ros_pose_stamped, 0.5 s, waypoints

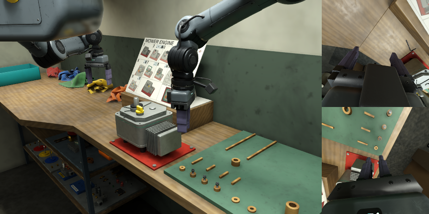R 246 -281 169, 0 0 -100, -100 -1 0, 22. L 590 229 193, 0 0 -100, 0 -100 0, 94. Base. Camera -512 -499 521, 88 34 -34, 34 -94 -4
right_pose: {position: {x: 0.2458, y: -0.2807, z: 0.1687}, orientation: {x: -0.712, y: 0.703, z: 0.000, w: 0.001}}
right_gripper: {position: 0.0222}
left_pose: {position: {x: 0.5903, y: 0.2289, z: 0.1926}, orientation: {x: 1.000, y: 0.000, z: 0.000, w: 0.001}}
left_gripper: {position: 0.0940}
base: {forward: 0.0000, left: 0.0000, turn_left: 0.000}

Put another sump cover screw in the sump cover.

right_pose: {position: {x: 0.2176, y: -0.3059, z: 0.0801}, orientation: {x: -0.780, y: 0.626, z: 0.000, w: 0.000}}
left_pose: {position: {x: 0.5901, y: 0.2294, z: 0.1925}, orientation: {x: 1.000, y: 0.000, z: 0.000, w: 0.000}}
base: {forward: 0.0000, left: -0.0001, turn_left: 0.000}
